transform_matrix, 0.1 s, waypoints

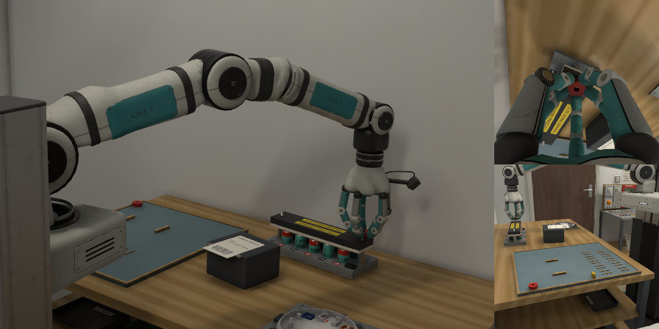R 704 -357 104, 0 0 -100, -73 68 0, 23, tips 0 -19 146, 18 -6 147, 12 15 146, -12 16 146, -18 -7 146. Base. Camera -782 -792 644, 87 43 -26, 45 -89 4
matrix: -0.682 -0.732 -0.002 0.704 -0.732 0.682 -0.005 -0.357 0.005 -0.002 -1.000 0.104; gripper: 0.023; thumb: 0.000 -0.019 0.146; index: 0.018 -0.006 0.147; middle: 0.012 0.015 0.146; ring: -0.012 0.016 0.146; little: -0.018 -0.007 0.146
base: 0.000 0.000 0.000

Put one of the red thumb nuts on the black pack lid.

matrix: -0.682 -0.732 0.001 0.704 -0.732 0.682 0.004 -0.357 -0.003 0.002 -1.000 0.101; gripper: 0.009; thumb: 0.001 -0.013 0.143; index: 0.009 -0.004 0.143; middle: 0.007 0.009 0.142; ring: -0.007 0.009 0.142; little: -0.011 -0.005 0.143
